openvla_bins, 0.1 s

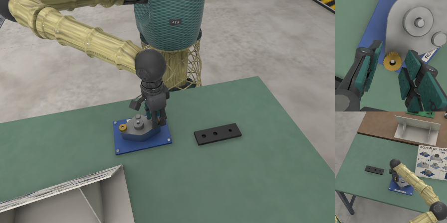R -42 25 722, 2 64 77, -44 -68 58, 37. Camera 664, -2 -63 -78

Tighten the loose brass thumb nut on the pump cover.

128 126 125 127 102 96 87
